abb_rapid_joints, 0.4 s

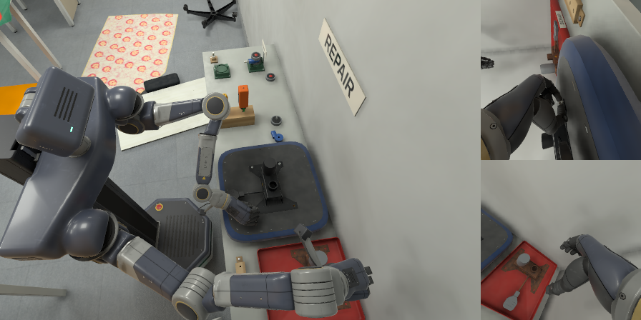R joints 26 98 -28 37 48 -94 -13, 677 -319 360, 0 1 -100, 98 21 0, 88, tips 15 -5 124, 20 98 126, 4 98 125, -13 99 122, -28 99 105. L joints -1 92 -124 99 14 -70 57, 512 -62 66, 74 32 -60, -45 89 -8, 1, tips 17 -34 106, 18 -57 108, 7 -43 69, -10 -41 62, -22 -40 56. Torso joints 501. Base. Camera 460 -374 1039, 0 49 -87, 100 -3 -2
T_ROB_R: MoveAbsJ [26.3,98.2,-28.2,36.8,47.6,-93.7,-12.7], vmax, fine, tool0;
T_ROB_R: g_MoveTo 88.2;
T_ROB_R: Set_thumb [15.4,-5.1,124.2];
T_ROB_R: Set_index [20.5,97.8,125.5];
T_ROB_R: Set_middle [3.7,98.5,125.1];
T_ROB_R: Set_ring [-12.8,98.9,121.7];
T_ROB_R: Set_little [-27.8,98.9,105.2];
T_ROB_L: MoveAbsJ [-1.1,91.7,-124.4,98.9,13.6,-70.1,57.3], vmax, fine, tool0;
T_ROB_L: g_MoveTo 0.7;
T_ROB_L: Set_thumb [16.6,-34.5,105.7];
T_ROB_L: Set_index [18.5,-56.9,107.7];
T_ROB_L: Set_middle [6.8,-43.4,68.8];
T_ROB_L: Set_ring [-9.7,-40.6,61.9];
T_ROB_L: Set_little [-21.6,-40.2,55.9];
Set_torso [500.9];
Set_base [0.0,0.0,0.0];

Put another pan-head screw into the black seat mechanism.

T_ROB_R: MoveAbsJ [26.2,98.2,-28.2,36.6,47.6,-93.6,-12.8], vmax, fine, tool0;
T_ROB_R: g_MoveTo 88.3;
T_ROB_R: Set_thumb [15.3,-5.1,124.2];
T_ROB_R: Set_middle [3.7,98.4,126.0];
T_ROB_R: Set_ring [-12.7,99.1,121.7];
T_ROB_R: Set_little [-27.9,98.7,106.2];
T_ROB_L: MoveAbsJ [-0.9,92.0,-124.1,98.9,14.0,-69.9,56.9], vmax, fine, tool0;
T_ROB_L: g_MoveTo 0.0;
T_ROB_L: Set_thumb [17.8,-35.4,105.7];
T_ROB_L: Set_index [18.5,-55.3,107.3];
T_ROB_L: Set_middle [6.8,-43.5,69.7];
T_ROB_L: Set_ring [-9.8,-40.7,62.3];
T_ROB_L: Set_little [-21.4,-40.3,55.8];
